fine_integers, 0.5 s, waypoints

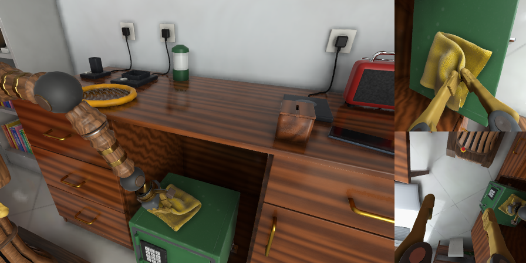R 428 -45 758, 0 0 -100, 0 100 0, 100. L 519 377 431, 27 41 -87, 40 -87 -29, 4. Camera 821 -99 1043, -32 82 -48, 93 37 1
42751,-4541,75827,17,-31403,21,10000,51909,37675,43072,-26832,-4962,-4990,381

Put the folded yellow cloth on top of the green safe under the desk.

42742,-4553,75775,16,-31413,14,10000,55096,35380,43075,-24808,-9444,-4909,0
